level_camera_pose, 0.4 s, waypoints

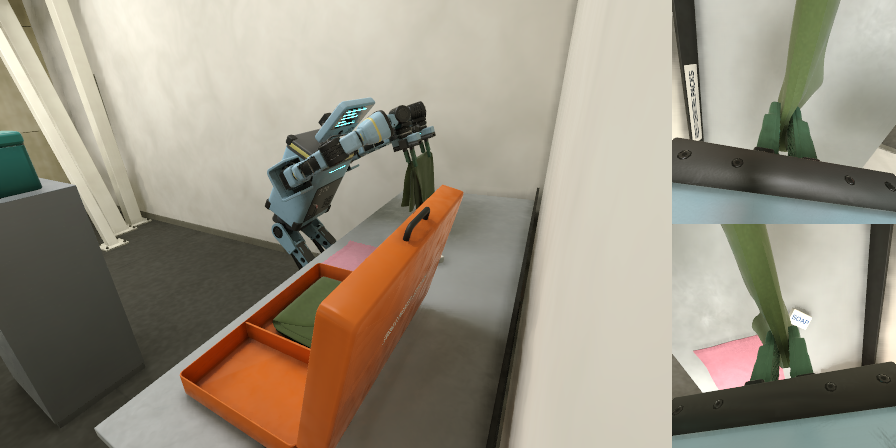R 301 325 1368, 25 95 -16, 81 -30 -50, 12. L 406 327 1547, 25 96 -15, -81 29 50, 10. Base. Camera 678, -3 39 92, 100 7 0
R575581592525595484581470450012 L601582637525596485419529550010 B500500500

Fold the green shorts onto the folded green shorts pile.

R575581592525595484581470450007 L601582637525596485419529550006 B500469500
